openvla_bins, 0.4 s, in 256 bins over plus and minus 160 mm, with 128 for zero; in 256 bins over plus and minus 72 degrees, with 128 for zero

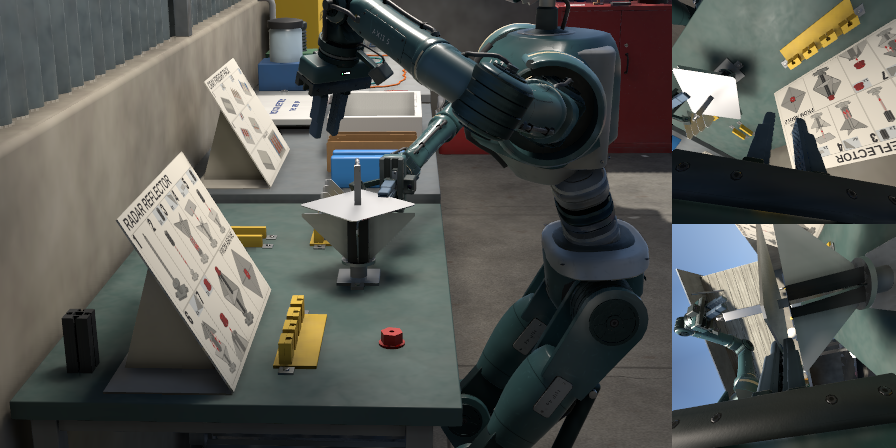R 92 -52 1949, -23 29 -93, 2 96 29, 2. L -18 -151 1604, -18 82 54, -81 19 -56, 22. Base. Camera 664, -2 -96 -29

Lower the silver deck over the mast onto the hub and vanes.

128 137 131 128 128 128 0 128 128 128 128 128 128 51 128 128 128
